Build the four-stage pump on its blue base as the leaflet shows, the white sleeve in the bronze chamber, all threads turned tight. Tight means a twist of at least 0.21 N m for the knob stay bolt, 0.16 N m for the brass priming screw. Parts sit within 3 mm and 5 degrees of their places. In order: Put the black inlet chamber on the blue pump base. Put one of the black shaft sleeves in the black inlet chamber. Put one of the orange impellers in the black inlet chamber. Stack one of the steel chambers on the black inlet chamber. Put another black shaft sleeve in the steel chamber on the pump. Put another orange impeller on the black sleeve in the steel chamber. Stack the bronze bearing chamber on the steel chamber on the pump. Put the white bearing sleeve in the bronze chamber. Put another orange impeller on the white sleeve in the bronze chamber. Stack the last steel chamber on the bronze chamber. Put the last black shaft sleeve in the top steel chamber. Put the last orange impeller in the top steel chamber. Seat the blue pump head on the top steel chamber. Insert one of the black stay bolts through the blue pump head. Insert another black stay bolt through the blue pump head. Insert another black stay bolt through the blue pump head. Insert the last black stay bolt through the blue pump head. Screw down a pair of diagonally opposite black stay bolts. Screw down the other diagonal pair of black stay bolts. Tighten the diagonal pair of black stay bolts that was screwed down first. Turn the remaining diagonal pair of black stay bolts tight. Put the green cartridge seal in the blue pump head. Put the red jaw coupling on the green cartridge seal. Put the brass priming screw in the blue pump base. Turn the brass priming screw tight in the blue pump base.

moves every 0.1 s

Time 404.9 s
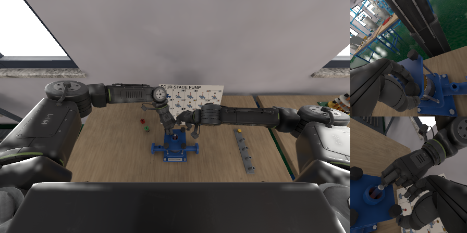C557 R509627320500600500423500564036t512515604i519563605m506564605r492533555l482533550e601573293 L487639321500600500449500586032t513482604i520439605m505437606r492465549l482466544e421565308 E500557

Lt500502500i500498500r500501505l500501505
Ri501501500 L499495499
L499485499l501501503
L499474497t500501500i500500501r500500502
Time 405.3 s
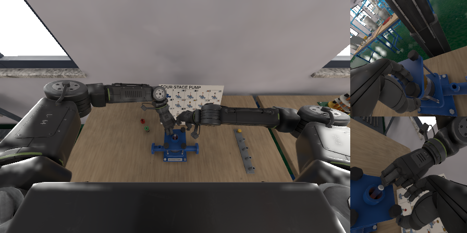C557 R509627320500600500423500564036t512515604i520564605m506564605r492533555l482533550e601573293 L487638321500600500449500586035t512484604i520437605m505437606r492466554l482467549e420564308 E500557

L500466494i500499500e492480501
L500464486l500500501e490479500
L500466473m500499500r500500501e485479497
Ri500499500 L499475461e484486495
